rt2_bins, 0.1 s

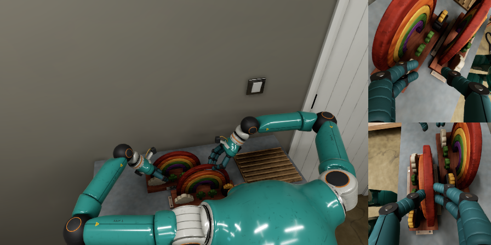R 367 53 154, -3 59 -81, 100 -2 -5, 11, tips 0 -14 144, 12 14 147, -12 13 146. L 388 277 114, 9 -58 -81, -86 -46 23, 40, tips 0 29 146, 12 -28 147, -12 -28 147. Base. Camera -372 332 1016, 76 -16 -63, -21 -98 -1

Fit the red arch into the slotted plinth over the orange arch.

0 126 127 127 128 125 128 255 128 128 128 128 128 128 128 128 128 128 128 128 128 128 128 174 128 128 128 128 128 128 128 128 128 128 128 128
